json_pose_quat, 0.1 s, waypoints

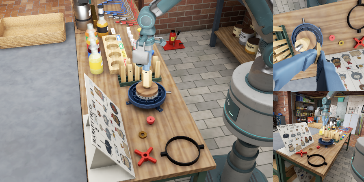R 561 -124 270, 1 2 -100, 36 93 2, 6. Camera 700 940 1034, -7 -76 -65, -100 9 -1
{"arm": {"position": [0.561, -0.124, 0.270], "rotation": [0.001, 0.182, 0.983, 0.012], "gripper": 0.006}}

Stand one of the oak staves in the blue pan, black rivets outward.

{"arm": {"position": [0.571, -0.125, 0.210], "rotation": [0.005, 0.199, 0.980, 0.015], "gripper": 0.000}}
